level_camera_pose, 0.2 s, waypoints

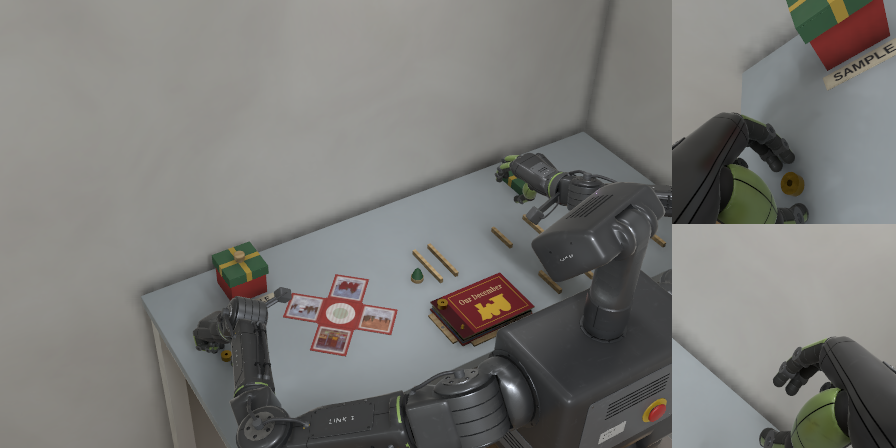R 363 1258 1616, -22 82 53, -52 -55 65, 40, tips 14 19 125, 24 75 125, 6 75 126, -10 40 66, -21 40 59. L -226 1435 1311, 0 100 1, 67 1 -74, 40, tips 15 -19 124, 24 -74 126, 6 -74 125, -10 -40 66, -21 -40 59. Base. Camera 2250, 0 64 77, 100 0 0
R591814654478582553448445565040t500500500i500500500m500500500r500500500l500500500 L443859578500600501567501426040t500500500i500500500m500500500r500500500l500500500 B500500500

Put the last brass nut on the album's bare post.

Ri500500501m501500500 L443859578500600501567501426030t500495500i500506500m500505500l499500499
